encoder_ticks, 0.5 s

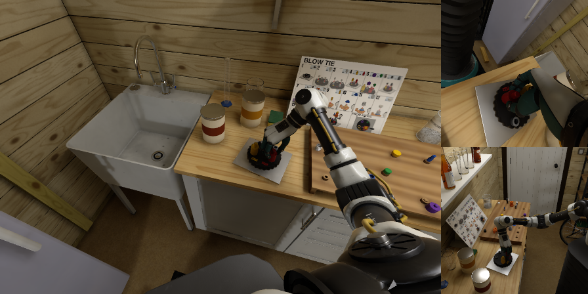R joints 23 43 88 81 -104 -73, 432 -383 988, 0 0 -100, 11 99 0, 23, tips 15 26 124, 24 65 125, 6 64 125, -10 40 65, -21 39 58. Torso joints 447. Base. Head -21 48. Camera 65 -34 1548, 62 -24 -75, -36 -93 0
2311,2540,3050,2966,864,1219,23,15,26,124,24,65,125,6,64,125,-10,40,65,-21,39,58,447,0,0,2048,1809,2595

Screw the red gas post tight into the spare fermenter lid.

2307,2544,3051,2969,866,1218,8,16,39,121,22,59,123,5,56,122,-10,40,59,-21,39,54,447,0,0,2048,1809,2595
